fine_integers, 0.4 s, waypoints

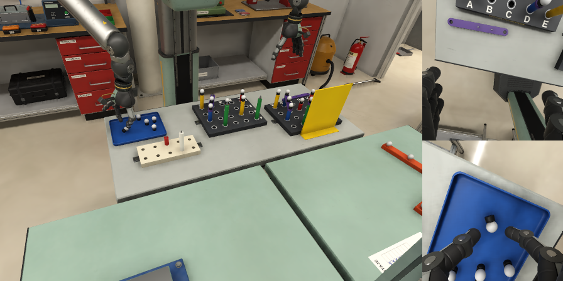R 388 -467 902, -2 -14 -99, -94 -33 6, 31, tips 0 -25 145, 23 102 129, 0 24 147, -23 102 129. L 414 317 1053, 0 0 -100, 0 -100 0, 126, tips 0 76 145, 23 -74 147, 0 -74 147, -23 -74 147. Base. Camera 1276 -611 1540, -64 40 -65, 50 87 4
38788,-46748,90212,24644,-17374,1034,3143,0,-2521,14508,2303,10236,12924,0,2392,14693,-2303,10225,12942,41395,31710,105265,31403,-8,-39,12610,0,7573,14487,2303,-7404,14656,0,-7404,14656,-2303,-7404,14655,0,0,0

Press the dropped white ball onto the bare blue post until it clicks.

38548,-46299,90058,22410,-16773,4423,3148,0,-2512,14503,2303,10261,12987,0,2403,14687,-2303,10272,12971,41422,31746,105250,31400,-9,-35,12610,0,7574,14486,2303,-7404,14656,0,-7404,14655,-2303,-7404,14655,-9,-2,-1
